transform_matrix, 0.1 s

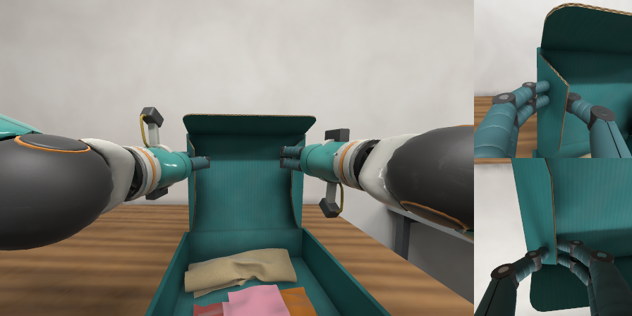R 547 -129 1082, 99 13 0, -13 99 2, 9, tips 0 -14 146, 12 13 146, -12 13 146. L 538 99 1074, 99 -14 0, -14 -99 1, 9, tips 0 14 146, 12 -13 147, -12 -13 147. Base. Head 0 4. Camera 200 0 1103, 100 0 -7, 0 -100 0
right matrix: -0.001 -0.130 0.991 0.547 0.016 0.991 0.130 -0.129 -1.000 0.016 0.001 1.082; gripper: 0.009; thumb: 0.000 -0.014 0.146; index: 0.012 0.013 0.146; middle: -0.012 0.013 0.146
left matrix: 0.004 -0.136 0.991 0.538 0.006 -0.991 -0.136 0.099 1.000 0.006 -0.003 1.074; gripper: 0.009; thumb: 0.000 0.014 0.146; index: 0.012 -0.013 0.147; middle: -0.012 -0.013 0.147
base: 0.000 0.000 0.000
head: 0.000 0.071

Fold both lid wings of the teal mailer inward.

right matrix: 0.004 -0.142 0.990 0.546 0.015 0.990 0.142 -0.130 -1.000 0.015 0.007 1.082; gripper: 0.024; thumb: 0.000 -0.025 0.145; index: 0.012 0.025 0.146; middle: -0.012 0.025 0.146
left matrix: 0.003 -0.145 0.989 0.537 0.011 -0.989 -0.145 0.095 1.000 0.011 -0.002 1.074; gripper: 0.025; thumb: 0.000 0.028 0.145; index: 0.012 -0.023 0.146; middle: -0.012 -0.023 0.146
